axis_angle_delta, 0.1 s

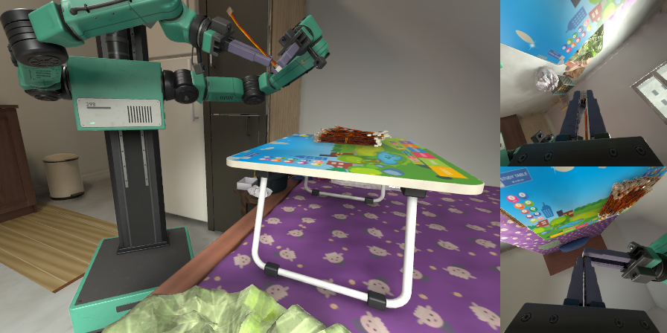R 443 346 945, 45 81 -38, -66 59 46, 2. L 448 377 935, 56 -64 -52, 81 30 50, 12. Camera 962 119 835, -91 33 -23, 34 94 0

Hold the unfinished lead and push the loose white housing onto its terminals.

right position: 0.0 0.1 -0.1; rotation: -0.92 0.21 0.32 0.1; gripper: 0.0
left position: 0.0 -0.1 0.1; rotation: -0.89 0.24 -0.39 0.5; gripper: 0.2
